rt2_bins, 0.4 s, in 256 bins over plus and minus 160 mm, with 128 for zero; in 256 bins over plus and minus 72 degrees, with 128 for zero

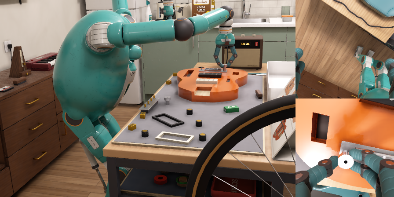R 585 13 946, 1 0 -100, -99 -11 -1, 14, tips 0 -17 145, 12 15 146, -12 14 147. L 289 452 1055, 0 0 -100, 34 -94 0, 126, tips 0 75 145, 12 -74 147, -12 -74 147. Base. Camera 468 -1771 1324, -14 95 -29, 99 13 -4

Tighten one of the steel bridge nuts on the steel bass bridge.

0 128 128 128 129 128 44 255 128 126 129 128 129 128 128 129 129 128 128 128 128 128 128 0 128 128 128 128 128 128 128 128 128 128 128 128
